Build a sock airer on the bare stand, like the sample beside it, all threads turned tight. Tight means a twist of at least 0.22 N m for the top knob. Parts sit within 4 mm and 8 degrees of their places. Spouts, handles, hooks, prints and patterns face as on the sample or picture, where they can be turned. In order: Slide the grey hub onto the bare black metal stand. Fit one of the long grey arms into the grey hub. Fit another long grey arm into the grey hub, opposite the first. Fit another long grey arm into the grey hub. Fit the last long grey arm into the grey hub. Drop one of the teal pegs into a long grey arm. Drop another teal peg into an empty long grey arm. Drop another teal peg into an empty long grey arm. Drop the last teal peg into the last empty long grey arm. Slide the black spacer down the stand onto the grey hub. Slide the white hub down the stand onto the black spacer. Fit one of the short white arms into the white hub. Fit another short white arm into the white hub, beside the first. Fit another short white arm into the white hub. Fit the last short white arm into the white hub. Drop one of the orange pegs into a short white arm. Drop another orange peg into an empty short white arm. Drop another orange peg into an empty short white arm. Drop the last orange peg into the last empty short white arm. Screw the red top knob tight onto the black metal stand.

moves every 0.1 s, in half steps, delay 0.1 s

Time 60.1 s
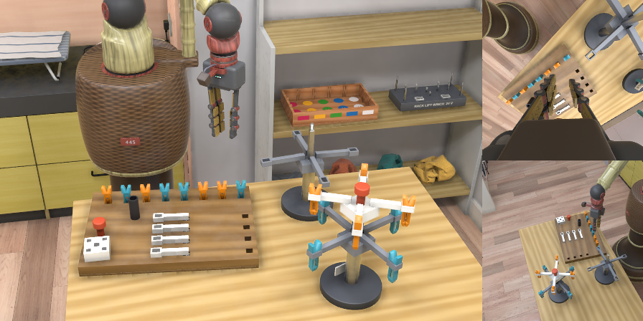C533 R487701604501600500585499448029e440579682

R395540504498534501500
R396542506498534501500
R395542507499534503500
R396544506501534502500
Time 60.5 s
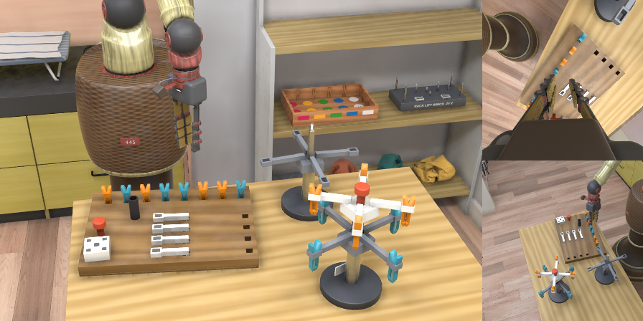C533 R465711604501600500568499427029e432578681

R397544503500536500500
R396544506500536500500
R396542506499536503500
R404542506499536503500
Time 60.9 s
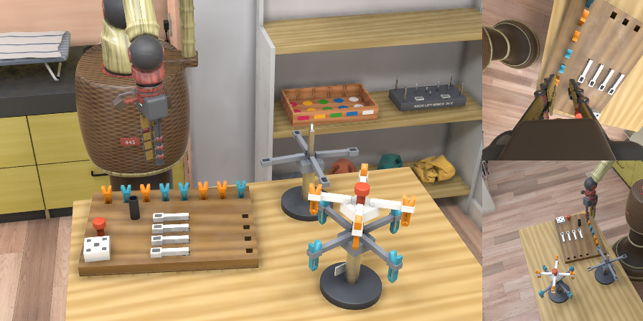C533 R443721604501600500547500412029e423580678

R416542503499536503500
R433542505499536503500
R451540503498536501500
R470532501500530500500
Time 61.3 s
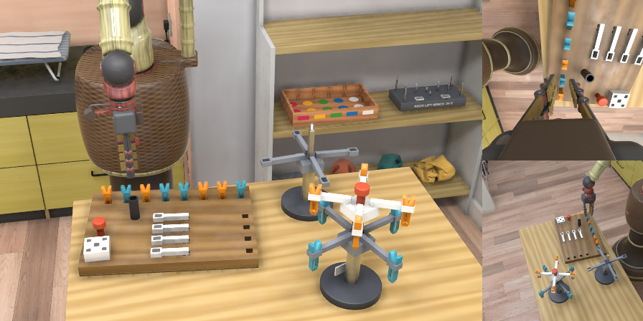C533 R426731605500600500521500402029e417583674

R483526503500520500500
R492520502498510501500
R497514502
R498506501
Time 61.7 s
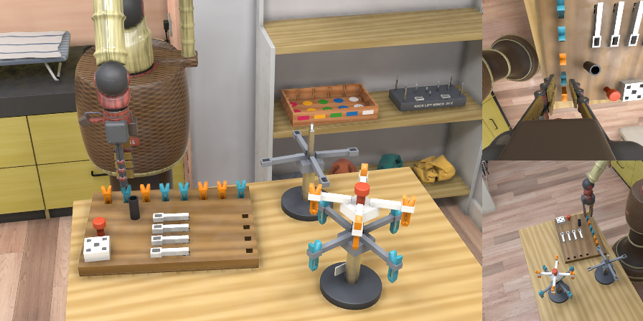C533 R423737604500600500508500400029e415586670

R499500503500500500500
hold
hold
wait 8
R502510499
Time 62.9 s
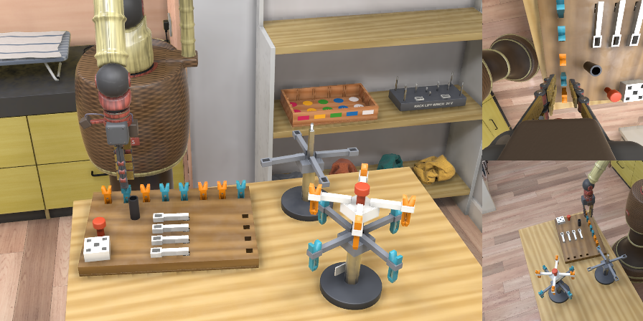C533 R423738604500600500508500400029e415587670

R502524496500500500480
R501530497
R500524500
R499510503
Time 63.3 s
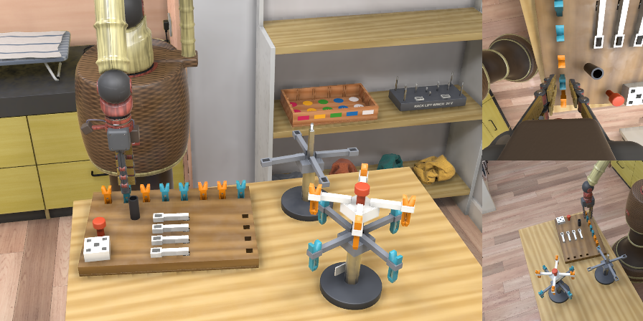C533 R424742604500600500508500400029e416590667

hold
R498496504
hold
hold
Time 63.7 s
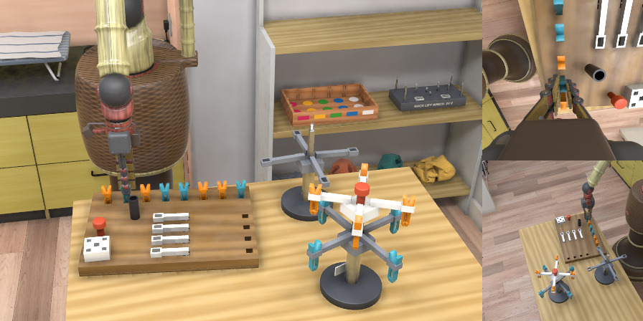C533 R424744604500600500508500400014e416590666

hold
R498482501500500500506
R498466501
R498446501
